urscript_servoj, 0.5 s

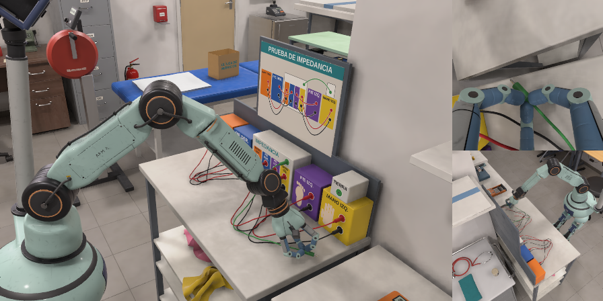R joints 24 38 91 144 -15 57, 571 -324 890, 36 -39 -85, -57 63 -53, 6, tips 0 -13 131, 10 4 131, -9 4 132. Torso joints 258. Camera -59 -963 1677, 44 77 -47, 87 -49 1
servoj([0.4221, 0.6694, 1.5933, 2.5190, -0.2695, 0.9951])
rq_move(244)
set_thumb([0.000, -0.013, 0.131])
set_index([0.010, 0.004, 0.131])
set_middle([-0.009, 0.004, 0.132])
set_torso([0.258])

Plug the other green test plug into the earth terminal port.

servoj([0.4206, 0.6411, 1.6247, 2.4044, -0.2212, 1.0636])
rq_move(255)
set_thumb([0.000, -0.012, 0.130])
set_index([0.004, 0.002, 0.128])
set_middle([-0.004, 0.002, 0.129])
